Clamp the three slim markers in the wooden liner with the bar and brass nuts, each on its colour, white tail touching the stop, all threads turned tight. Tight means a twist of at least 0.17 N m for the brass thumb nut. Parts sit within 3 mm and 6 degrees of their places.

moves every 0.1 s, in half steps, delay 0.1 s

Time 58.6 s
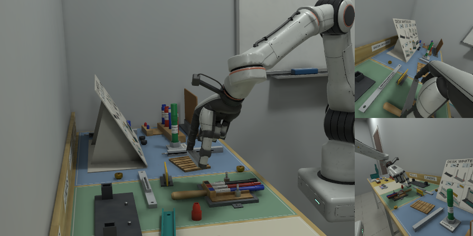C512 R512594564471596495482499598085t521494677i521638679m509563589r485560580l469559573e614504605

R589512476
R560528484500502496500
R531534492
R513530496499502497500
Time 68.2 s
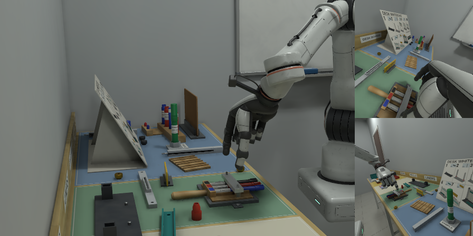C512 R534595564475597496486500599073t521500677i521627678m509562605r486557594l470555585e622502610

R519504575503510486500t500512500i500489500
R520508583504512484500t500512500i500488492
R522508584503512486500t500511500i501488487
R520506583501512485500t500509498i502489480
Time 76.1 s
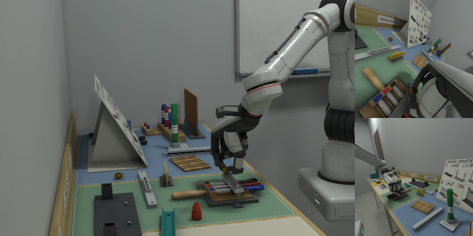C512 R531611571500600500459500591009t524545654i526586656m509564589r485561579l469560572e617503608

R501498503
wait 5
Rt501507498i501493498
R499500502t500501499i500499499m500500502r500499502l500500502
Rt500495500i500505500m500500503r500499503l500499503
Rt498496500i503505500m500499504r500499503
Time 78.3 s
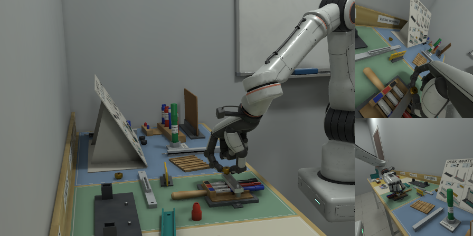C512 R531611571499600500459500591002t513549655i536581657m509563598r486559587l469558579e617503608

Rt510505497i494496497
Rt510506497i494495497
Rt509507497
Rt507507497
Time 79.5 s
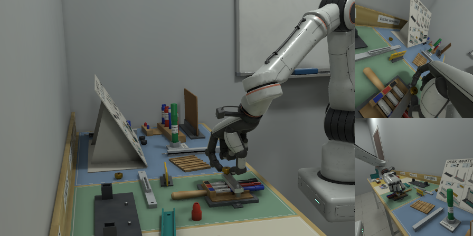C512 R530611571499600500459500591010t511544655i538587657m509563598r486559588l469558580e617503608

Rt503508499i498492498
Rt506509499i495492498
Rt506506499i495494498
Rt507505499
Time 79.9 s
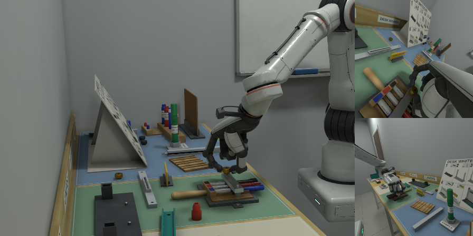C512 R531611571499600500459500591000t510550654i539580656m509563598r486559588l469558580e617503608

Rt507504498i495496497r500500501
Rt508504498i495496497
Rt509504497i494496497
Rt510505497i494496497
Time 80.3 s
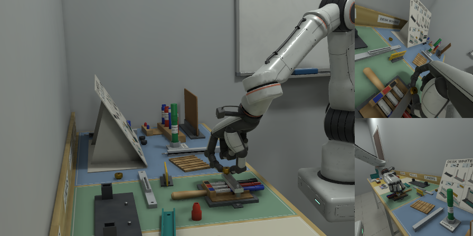C512 R531611571499600500459500591004t514548655i535582657m509563598r486559588l469558580e617503608

Rt510506497i494495497
Rt509506497i495495497
Rt508507497
Rt504499500i498501500
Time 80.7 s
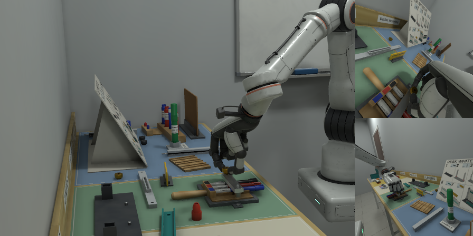C512 R531611571499600500459500591008t522545655i527585657m509563598r486559588l469558580e617503608

Rt502496500i499504500
Rt501495500i499505500
Rt497497500i502503500
Rt490500500i508500500
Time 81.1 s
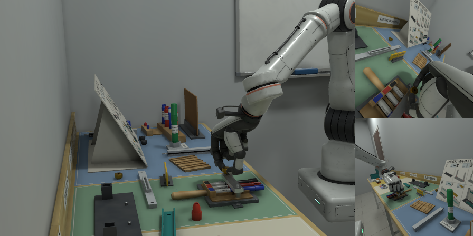C512 R530611571499600500459500591013t526541655i525589657m509563598r486559588l469558580e617503608

Rt485504500i513496500
Rt486506499i514494499
Rt493507499i508494499
Rt500508499i500493499
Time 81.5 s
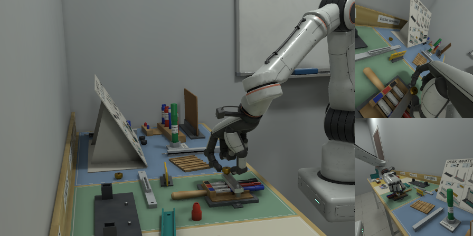C512 R530611571499600500459500591010t511544655i538586657m509563598r486559588l469558580e617503608

Rt505509499i495491498
Rt506508498i495492497
Rt507505499i496495498
Ri495496497
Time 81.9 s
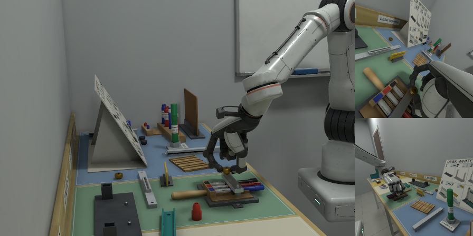C512 R531611571499600500459500591000t511550654i539580656m509563598r486559588l469558580e617503608

Rt508504498i495496497
Rt509504497i494496497
Rt510504497i494496497
Rt510505497i494496497
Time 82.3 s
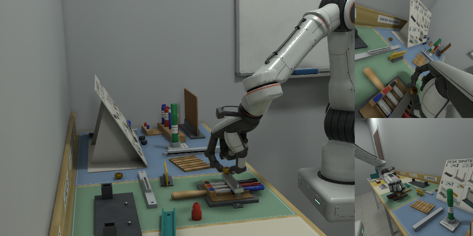C512 R531611571499600500459500591004t515547655i535582657m509563598r486559588l469558580e617503608

Rt509506497i494495497
Rt508507497
hold
Rt502498500i499503500
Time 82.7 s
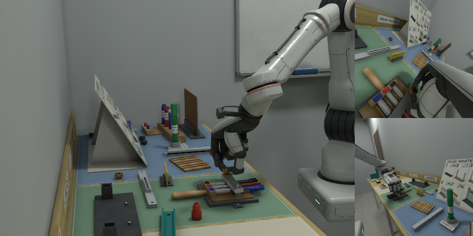C512 R531611571499600500459500591008t524545655i526585656m509563598r486559588l469558580e617503608

Rt501495500i499505500
Rt500495500i501505500
Rt494498500i506502500
Rt488502500i512498500
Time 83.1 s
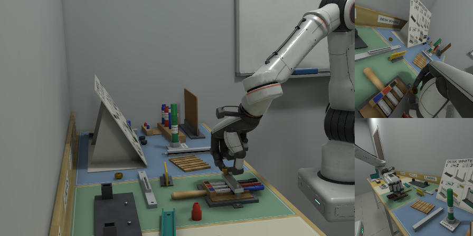C512 R530611571499600500459500591014t525541655i525589656m509563598r486559588l469558580e617503608

Rt485506500i514494500
Rt489507500i509493500
Rt496507499i502493499
Rt503508499i496492498
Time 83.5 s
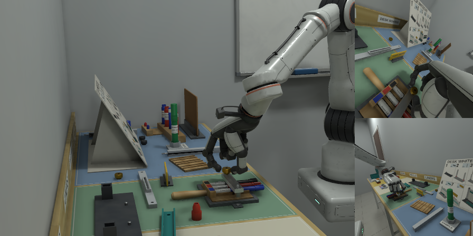C512 R530611571499600500459500591007t510545655i540585657m509563598r486559588l469558580e617503608

Rt506509498i495492497
Rt507506499
Rt507505498i496495497
Rt507504498i495496498
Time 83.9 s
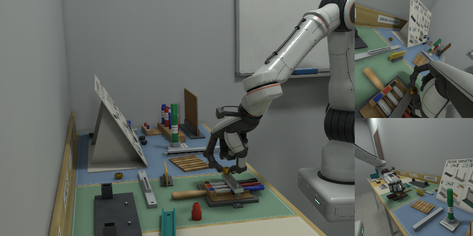C512 R531611571499600500459500591000t511550655i538580656m509563598r486559588l469558580e617503608

Rt508504497i494496497
Rt510504497i494496497
Rt511505497i494496497
Rt510506497i494495497
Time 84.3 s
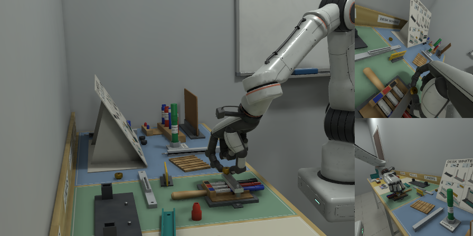C512 R531611571499600500459500591006t516546655i533583657m509563598r486559588l469558580e617503608

Rt509507497
Ri498494497
Rt503499500i498501500
Rt502496500i499505500
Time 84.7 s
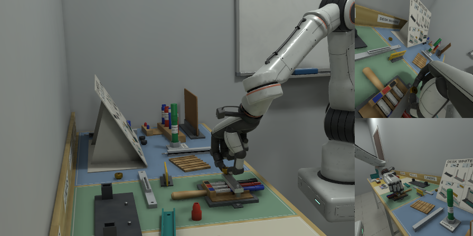C512 R531611571499600500459500591008t525545655i526585656m509563598r486559588l469558580e618503608

Rt501495500i499505500
Rt496497500i503503500
Rt489500500i509499500
Rt485505500i514496500
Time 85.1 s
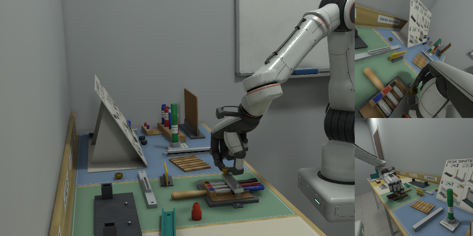C512 R530611571499600500459500591015t525540655i526590657m509563598r486559588l469558580e617503608

Rt487506500i513494500
Rt494507499i506493499
Rt501508499i499492498
Rt505509498i494491497
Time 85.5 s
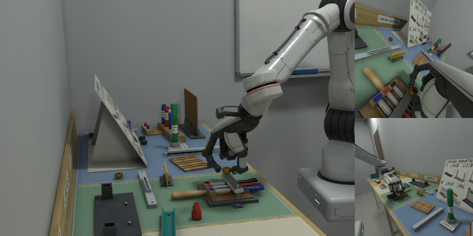C512 R530611571499600500459500591006t509546655i541584657m509563598r486559588l469558580e617503608

Rt507507499
Ri496495498
Rt507504498i496496498
Rt508504497i495496497
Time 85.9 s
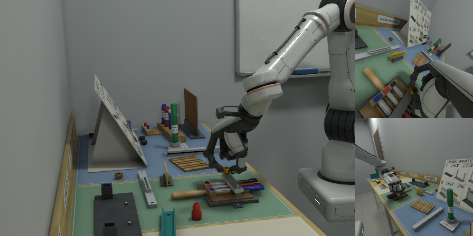C512 R531611571499600500459500591001t511550655i538580656m509563598r486559588l469558580e617503608

Rt510504497i494496497
Rt510504497i493496497
Rt510505497i493495497
Rt510507497i495494497
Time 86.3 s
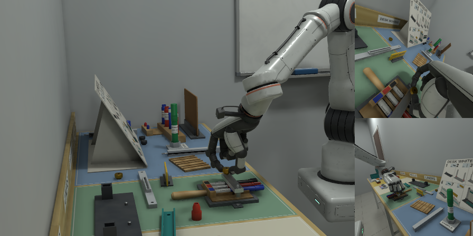C512 R531611571499600500459500591007t517546655i532584657m509563598r486559588l469558580e617503608

hold
Rt503500500i498501500
Rt502497500i499503500
Rt501496500i499505500
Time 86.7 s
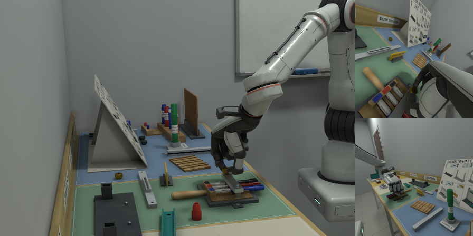C512 R531611571499600500459500591009t525544655i525585657m509563598r486559588l469558580e618503608

R499500502t498497499i501504499
Rt492499500i507501500
Rt486503500i513497500
Rt485506500i514494500
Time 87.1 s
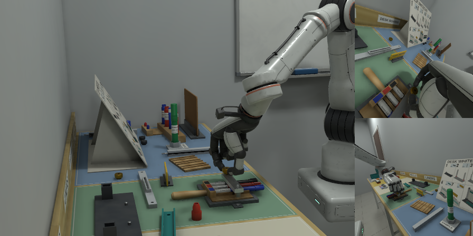C512 R530611571499600500459500591015t523541654i527590656m509563598r486559588l469558580e617503608

Rt491506499i509494499
Rt499507499i501493499
Rt505509499i496492498
Rt506509499i494491498
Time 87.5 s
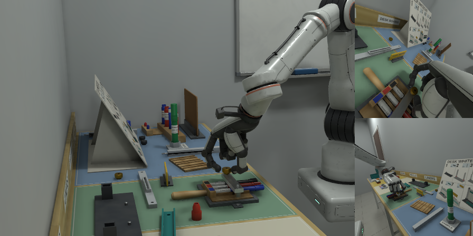C512 R530611571499600500459500591004t509548654i541583656m509563598r486559588l469558580e617503608

Rt506506499i496495498
Rt507505498i496496498
Rt508504497i495496497
Rt509504497i494497497
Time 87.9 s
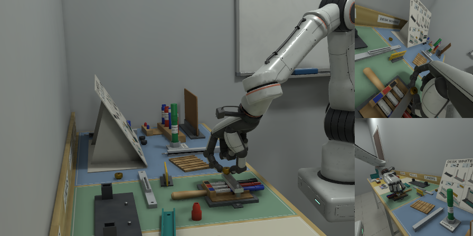C512 R530611571499600500459500591001t511549655i537580656m509563598r486559588l469558580e617503608

Rt510504497i494496497
Rt510505497i494496497
Rt510506497i495495497
Rt509507497i496494497
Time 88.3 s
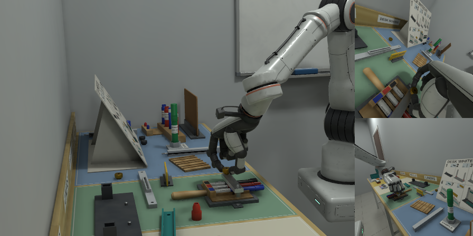C512 R530611571499600500459500591007t518545655i530584657m509563598r486559588l469558580e617503608

Rt507508497i498494497
Rt503499500i499502500
Rt501496500i499505500
hold
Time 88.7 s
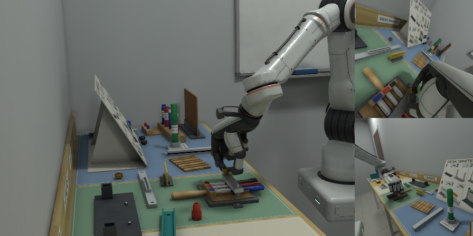C512 R531611571499600500459500591010t525543655i525586657m509563598r486559588l469558580e617503608

Rt495498500i505503500
Rt488501500i511499500
Rt484505500i514495500
Rt488507500i511493500
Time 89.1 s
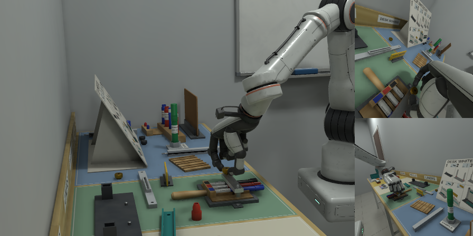C512 R530611571499600500459500591015t520541655i531590657m509563598r486559588l469558580e617503608

Rt496507499i504493499
Rt503508499i498492498
Rt506509498i495492497
Rt506506499i495494498
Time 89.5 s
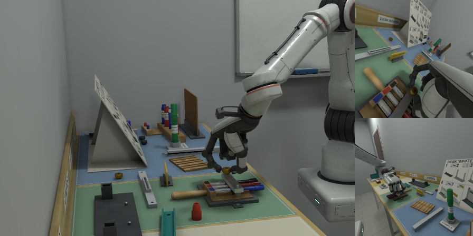C512 R530611571499600500459500591001t510549654i539580655m509563598r486559588l469558580e617503608

Rt507505498i496496498
Rt507504498i495496498
Rt508504497i495497497
Rt509504497i494497497
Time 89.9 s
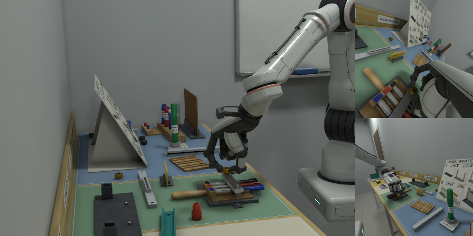C512 R530611571499600500459500591002t512549655i537581656m509563598r486559588l469558580e617503608

Rt510505497i494496497
Rt510506497i494496497
Rt510507497i496495497
hold
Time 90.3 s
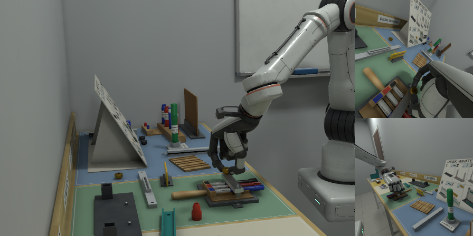C512 R530611571499600500459500591008t520545655i529584656m509563598r486559588l469558580e617503608

Rt504500499i498501500
Rt502497499i498504500
Rt502496500i499505500
Rt497497500i502503500
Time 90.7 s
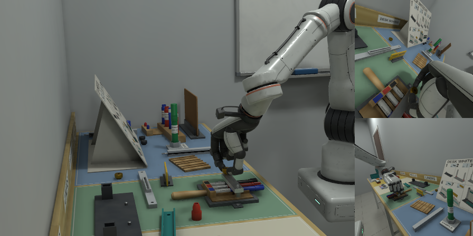C512 R530611571499600500459500591011t526543654i525587656m509563598r486559588l469558580e617503608

Rt490499500i508500500
Rt485503500i513496500
Rt486506500i514494500
Rt492507500i507494500
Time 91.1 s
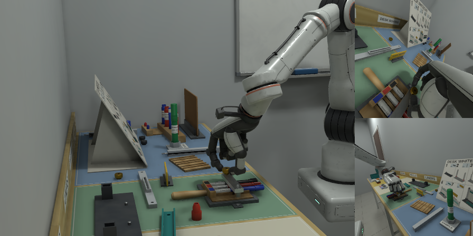C512 R530611571499600500459500591013t516541654i534589657m509563598r486559588l469558580e617503608

Rt500508499i500493498
Rt505509498i495491497
Rt506509498i495492497
Rt507506499i496495499
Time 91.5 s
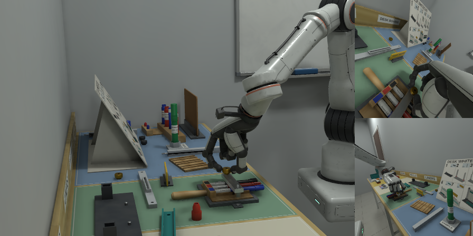C512 R531611571499600500459500591000t510550654i538579655m509563598r486559588l469558580e617503608

Rt507505498i496496498
Rt508504498i495497498
Rt509504497i494497497
Rt510504497i494497497
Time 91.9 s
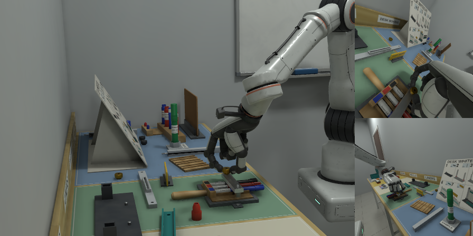C512 R530611571499600500459500591003t513548655i536581656m509563598r486559588l469558580e617503608

Rt510505497i494496497
Rt510506497i495495497
Rt509507497
Ri499494498
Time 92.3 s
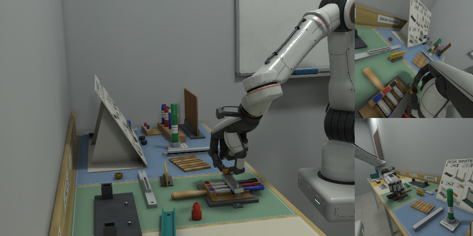C512 R531611571499600500459500591008t521545655i528584656m509563598r486559588l469558580e617503608

Rt503498500i499503501
Rt502496500i499506500
Rt500496500
Rt493498500i505502500
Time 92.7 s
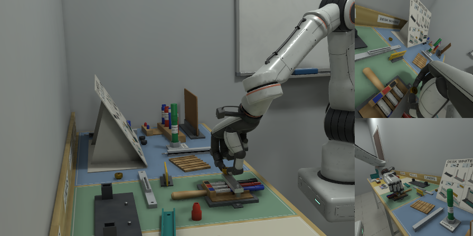C512 R530611571499600499459500591012t526542655i525588657m509563598r486559588l469558580e617503608

Rt487502500i512498500
Rt484505500i514494500
Rt489507500i510493500
Rt497507499i502493499
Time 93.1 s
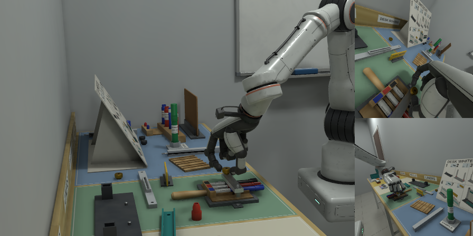C512 R530611571499600500459500591009t511544655i539586657m509563598r486559588l469558580e617503608

Rt504508499i497492498
Rt506509498i494492497
Rt507506499
Rt507505498i496496498
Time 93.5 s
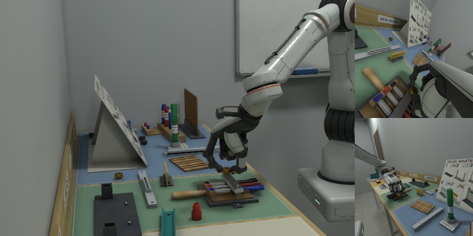C512 R530611571499600500459500591001t510549655i538580656m509563598r486559588l469558580e617503608

Rt508505498i496496498
Rt509504497i495496497
Rt509505497i494496497
Rt510505497i494496497
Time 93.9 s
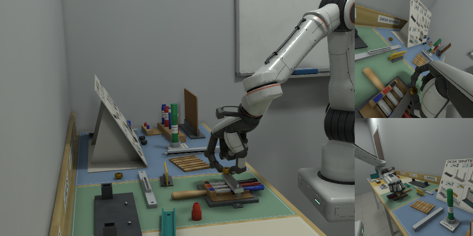C512 R530611571499600500459500591004t514547655i535582657m509563598r486559588l469558580e617503608

Rt510506497i494495497
Rt509507497i495495497
Rt507508497
Rt503499499i499502500
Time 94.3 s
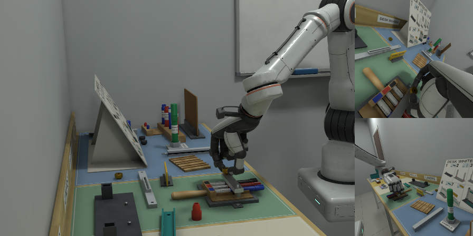C512 R531611571499600500459500591008t524544655i526585656m509563598r486559588l469558580e617503608

Rt502496499i500505500
Rt501496500i499505500
Rt496497500i503503500
Rt489500500i509499500
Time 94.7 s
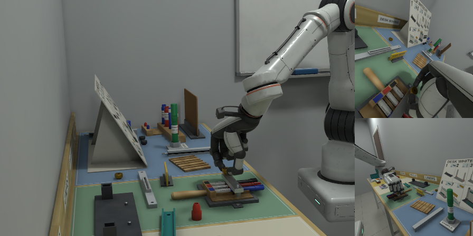C512 R530611571499600500459500591014t526541655i525590657m509563598r486559588l469558580e617503608

Rt485504500i514496500
Rt486506500i512494500
Rt494507499i506494499
Rt501508499i499492498
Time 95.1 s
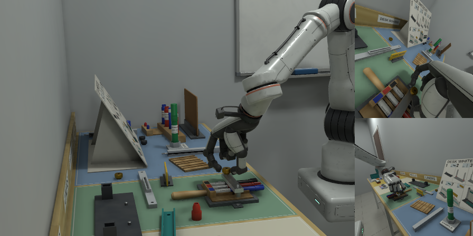C512 R530611571499600500459500591010t511544655i539586657m509563598r486559588l469558580e617503608

Rt506509498i495491497
Rt507507499i495493498
hold
Rt507505498i496496498
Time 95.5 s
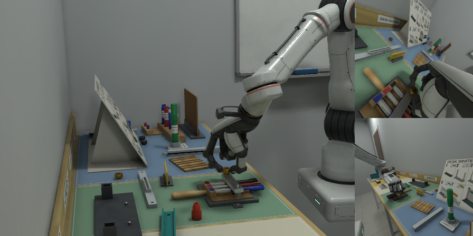C512 R530611571499600500459500591001t511549654i538580656m509563598r486559588l469558580e617503608

Rt508504497i495496497
Rt510504497i494497497
Rt510505497i493496497
Rt511506497i494496497
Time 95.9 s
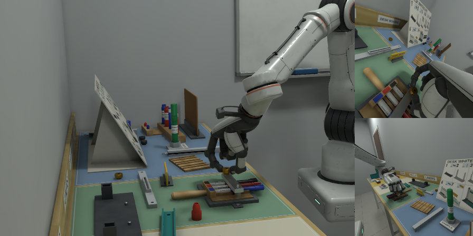C512 R530611571499600500459500591005t515547655i534582656m509563598r486559588l469558580e617503608

Rt510507497i495495497
Rt508507497
Rt504500500i498501500
Rt502497500i499503500
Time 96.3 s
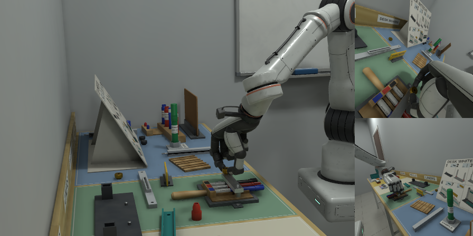C512 R531611571499600500459500591008t524545655i526585656m509563598r486559588l469558580e617503608

Rt502496500i499505500
Rt498497500i501504500
Rt492499500i507501500
R502500501t486503500i513497500
